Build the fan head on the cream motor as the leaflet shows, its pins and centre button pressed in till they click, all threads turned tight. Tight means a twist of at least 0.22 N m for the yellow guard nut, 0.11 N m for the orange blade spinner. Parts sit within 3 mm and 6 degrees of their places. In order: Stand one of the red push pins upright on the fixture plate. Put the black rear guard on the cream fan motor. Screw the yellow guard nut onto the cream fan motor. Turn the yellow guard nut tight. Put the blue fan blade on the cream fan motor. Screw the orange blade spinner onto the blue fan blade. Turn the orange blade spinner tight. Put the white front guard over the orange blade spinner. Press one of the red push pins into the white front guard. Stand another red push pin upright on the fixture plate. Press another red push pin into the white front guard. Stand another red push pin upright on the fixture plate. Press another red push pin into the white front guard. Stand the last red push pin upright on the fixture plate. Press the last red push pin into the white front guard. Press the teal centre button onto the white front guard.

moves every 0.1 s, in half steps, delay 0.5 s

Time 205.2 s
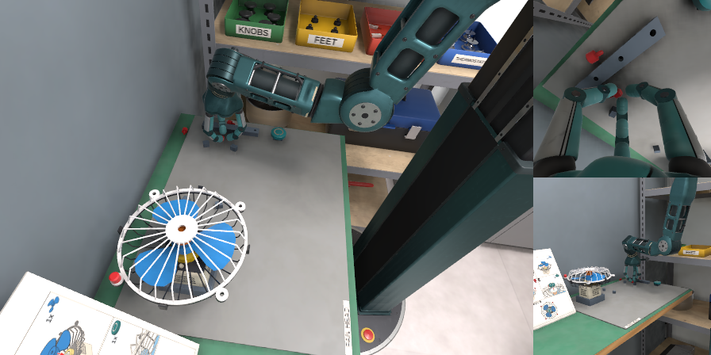C551 R482638397500600500527500404012t500483651i512507650m489506650e551579363

Rt500505500i495497500m505497500
Rt500505500
Rt500504500i495497500m504498500
Rt500503498i497498498m504498498
Rt500506497i494496496m509495495
Rt500509495i490494494m513492492
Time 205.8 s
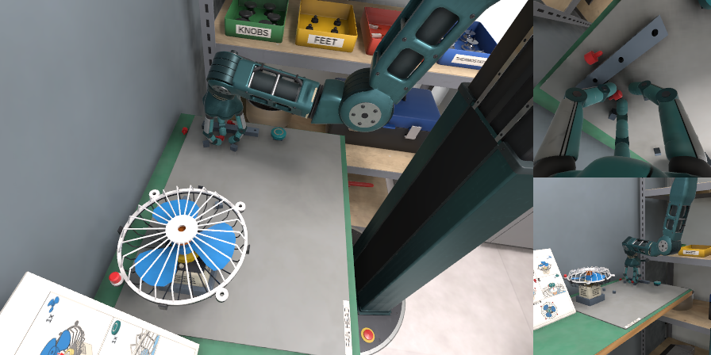C551 R482639397500600500527500404020t500482653i517510653m484509653e551579363

hold
Rt500510495
Ri497498498
hold
Rt500507497i501500500m508495495
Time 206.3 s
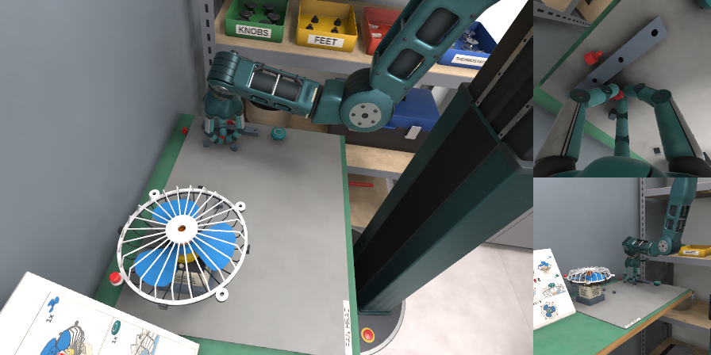C551 R482639397500600500527500404010t500485652i509505650m487507652e551579363

hold
R500496500498500502500m508495496
R500480500495506506500m508494496
R502464502489516513500
R501464506473536528500
